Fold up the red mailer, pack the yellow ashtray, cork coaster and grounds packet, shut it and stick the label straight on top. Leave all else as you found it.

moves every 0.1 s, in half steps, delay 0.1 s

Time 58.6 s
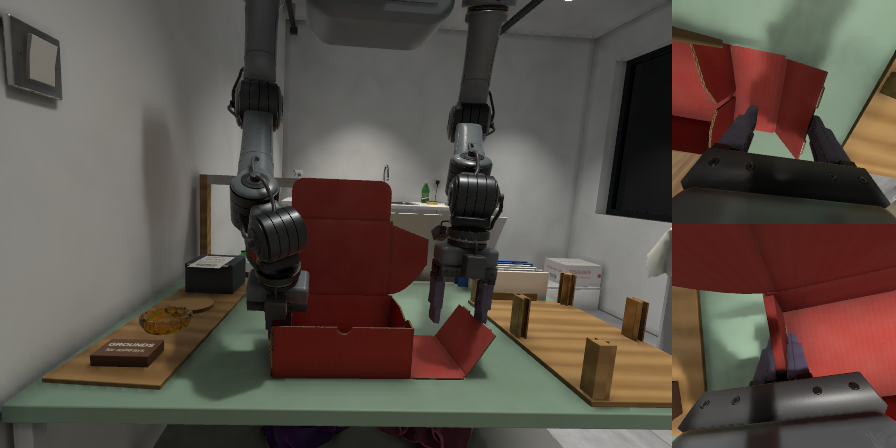C507 R477570397496590544600502507013e457464438 L553559395496600499600504507071e579462473

L574484506499502510460
L604502508
L598518507500500502460
L558514504500500500460
L520504502500500498468
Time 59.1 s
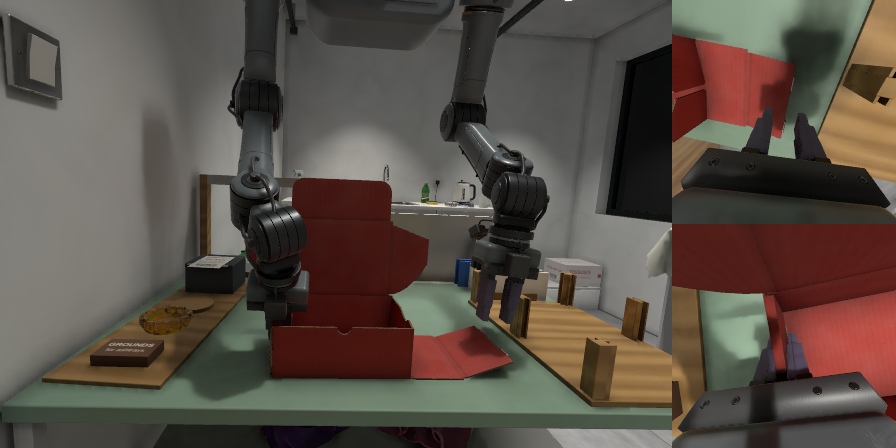C507 R477570397496590544600502506013e457464438 L574559397491600499599509506018e577461477

hold
hold
L510542501
L516580499
L506570498
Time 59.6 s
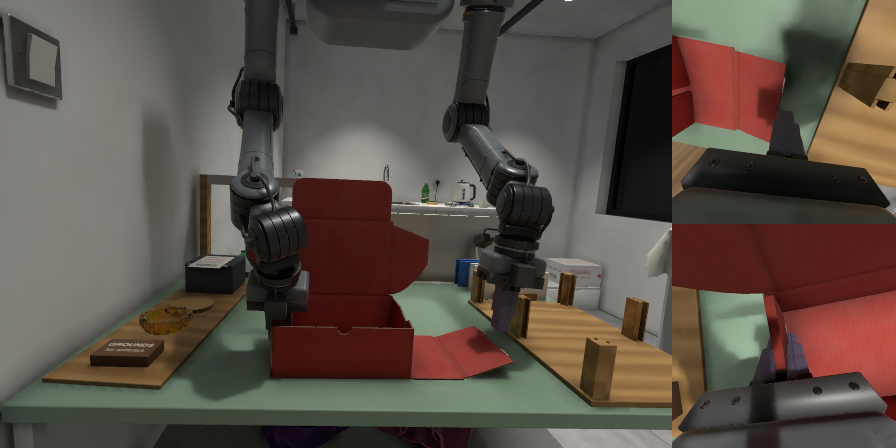C507 R477570397496590544600502506013e457464438 L575568397491600500599509506000e579462472

L492538499
L486514501
L486500499
L490492499
L488486499500500504512
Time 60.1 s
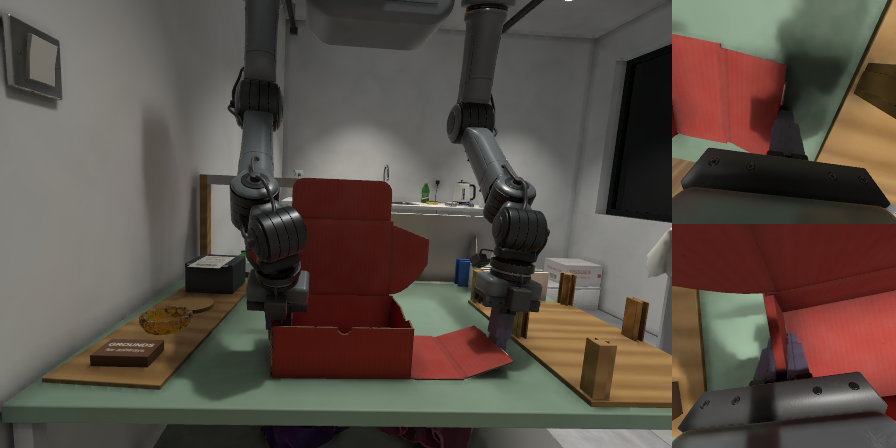C507 R477570397496590544600502506013e457464438 L573572397492600499599508506000e579463469

L482468499499500514500
L474450496500500522532
L469444492500500526500
L467450487502502526500
L475468490501502518500e473500484
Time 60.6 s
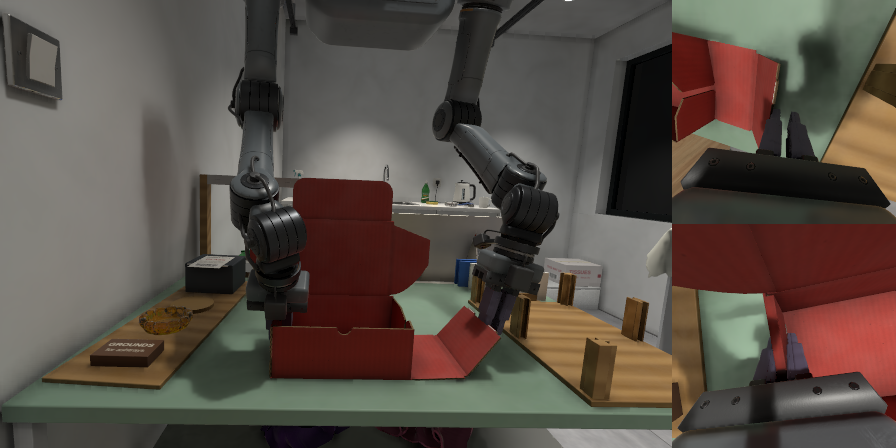C507 R478570397496590544600501505013e457464438 L567560395474596500596526506027e568462470

Le515504493
Le536506499
L498498500502500502520e538504497
L481486492501500510500e515504481
L461474481502500522540e479504462
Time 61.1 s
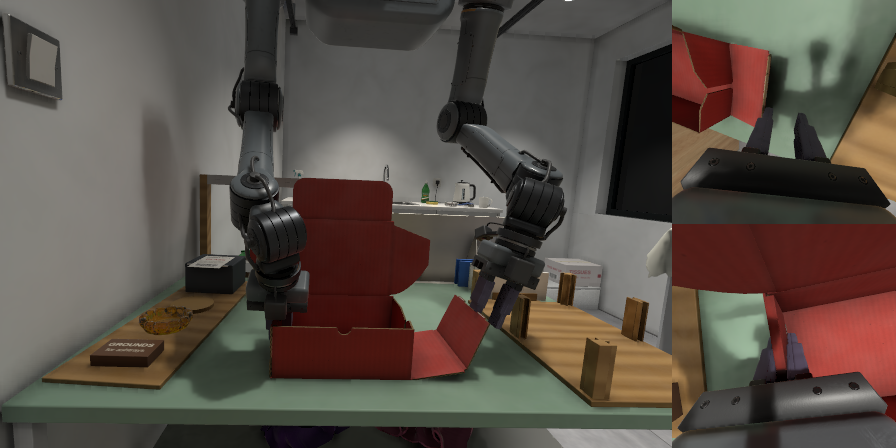C507 R478570397496590544600501505013e457464438 L564558394468595500595532506032e574463468

L452478476504502528500
L450488476502502528540
L445498482500502528533
L443504486500500528500
L443510490500500526500
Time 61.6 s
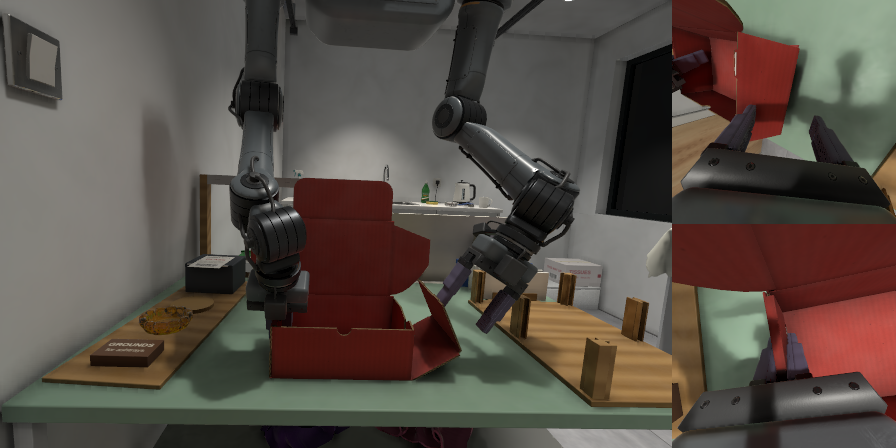C507 R478570397497590544600501505013e457464438 L551555388445583502583555505080e568464455

L442512494498500524500
L446510500499498516500
L450508502499498508494
L453502506502502496500
L459498509505504486488e484498529
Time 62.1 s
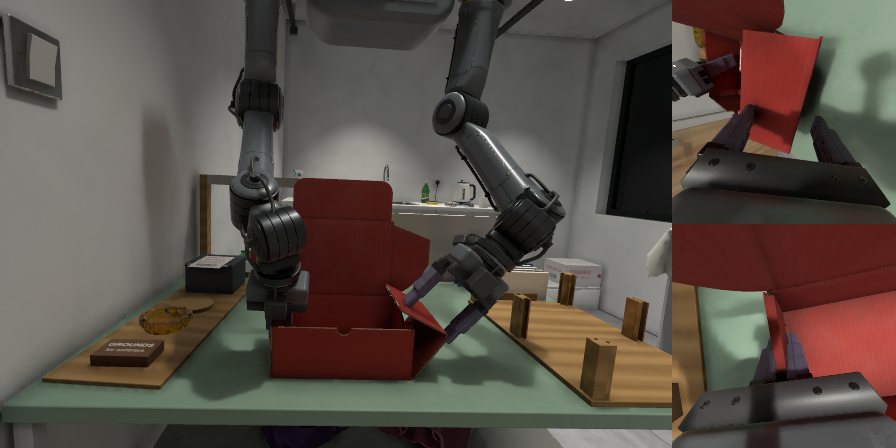C507 R478570397497590544600501505013e457464438 L537557388436577501577564505080e565463451

L461496511508504479500e495500536
L465496513508504475483e504500532
L469500516512506473500e505500518
L473506518516508473500
L474510520518508473500
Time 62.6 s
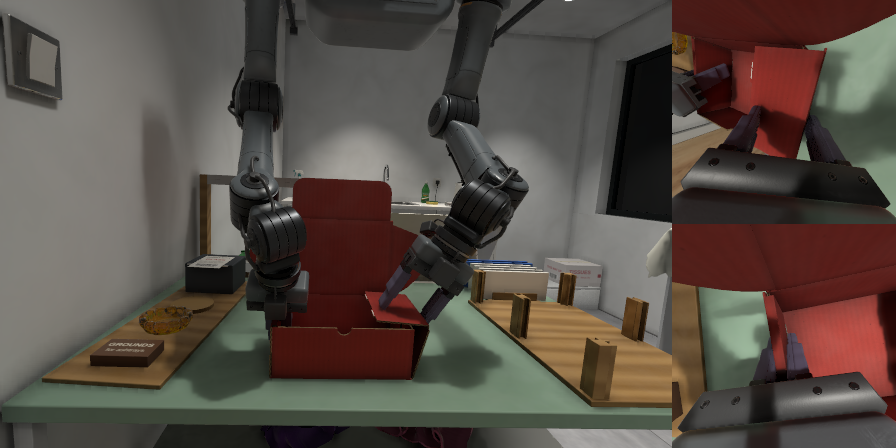C507 R477570397496590544600502506013e457464438 L527556391455588512589545506063e565463457

L480514521522508474500
L488518521524508474500
L495518518524508474485
L504520522524506474500
L510522521522504476469
